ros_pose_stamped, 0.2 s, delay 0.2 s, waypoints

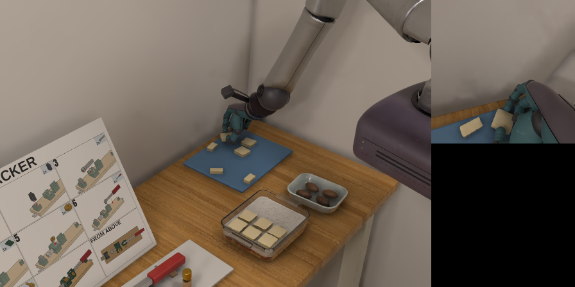R 650 11 22, 17 31 -94, 87 -49 0, 15, tips 17 25 106, 17 67 108, 6 43 69, -10 41 61, -21 40 55. Camera -405 953 935, 63 -54 -55, -64 -77 3
pose: {position: {x: 0.6503, y: 0.0108, z: 0.0221}, orientation: {x: -0.848, y: -0.498, z: -0.155, w: 0.092}}
gripper: {position: 0.0152}
thumb: {thumb_x: 0.0169, thumb_y: 0.0249, thumb_z: 0.1061}
index: {index_x: 0.0172, index_y: 0.0671, index_z: 0.1076}
middle: {middle_x: 0.0061, middle_y: 0.0432, middle_z: 0.0685}
ring: {ring_x: -0.0097, ring_y: 0.0409, ring_z: 0.0612}
little: {little_x: -0.0213, little_y: 0.0403, little_z: 0.0554}

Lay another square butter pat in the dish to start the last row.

pose: {position: {x: 0.5927, y: 0.0402, z: 0.0788}, orientation: {x: -0.809, y: -0.558, z: -0.167, w: 0.083}}
gripper: {position: 0.0134}
thumb: {thumb_x: 0.0168, thumb_y: 0.0257, thumb_z: 0.1055}
index: {index_x: 0.0172, index_y: 0.0647, index_z: 0.1064}
middle: {middle_x: 0.0061, middle_y: 0.0432, middle_z: 0.0684}
ring: {ring_x: -0.0099, ring_y: 0.0402, ring_z: 0.0619}
little: {little_x: -0.0210, little_y: 0.0403, little_z: 0.0554}
